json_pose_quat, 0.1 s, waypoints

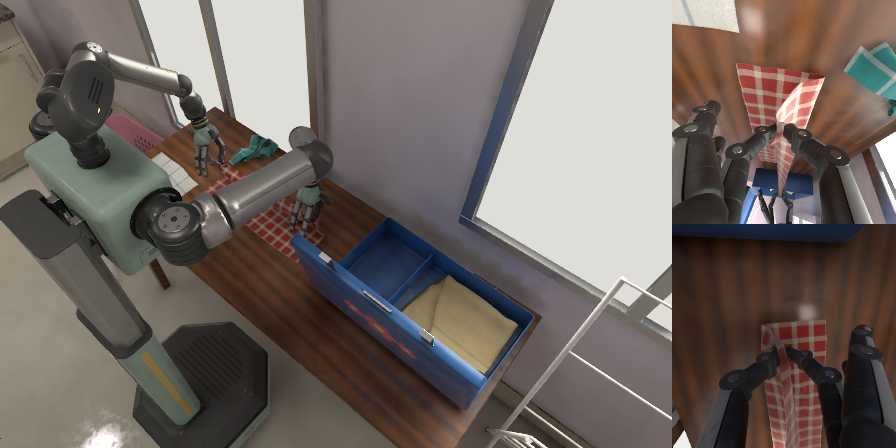R 539 -168 126, -14 -15 -98, -99 -2 14, 0, tips 0 -7 145, 23 84 143, 0 6 148, -23 78 145. L 518 282 106, -6 -43 -90, 100 1 -8, 0, tips 0 7 145, 23 -77 146, 0 -7 148, -23 -78 145. Base. Camera -183 -886 1452, 45 39 -80, 65 -76 0
{"right": {"position": [0.539, -0.168, 0.126], "rotation": [0.101, 0.715, -0.692, 0.003], "gripper": 0.000, "thumb": [0.000, -0.007, 0.145], "index": [0.023, 0.084, 0.143], "middle": [0.000, 0.006, 0.148], "ring": [-0.023, 0.078, 0.145]}, "left": {"position": [0.518, 0.282, 0.106], "rotation": [0.130, 0.681, 0.698, -0.180], "gripper": 0.000, "thumb": [0.000, 0.007, 0.145], "index": [0.023, -0.077, 0.146], "middle": [0.000, -0.007, 0.148], "ring": [-0.023, -0.078, 0.145]}, "base": [0.000, 0.000, 0.000]}

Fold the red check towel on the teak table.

{"right": {"position": [0.532, -0.169, 0.119], "rotation": [0.129, 0.712, -0.690, 0.014], "thumb": [0.000, 0.008, 0.138], "index": [0.023, 0.089, 0.140], "middle": [0.000, -0.017, 0.136]}, "left": {"position": [0.508, 0.282, 0.097], "rotation": [0.139, 0.682, 0.696, -0.179], "thumb": [0.000, -0.007, 0.138], "middle": [0.000, 0.017, 0.135]}}
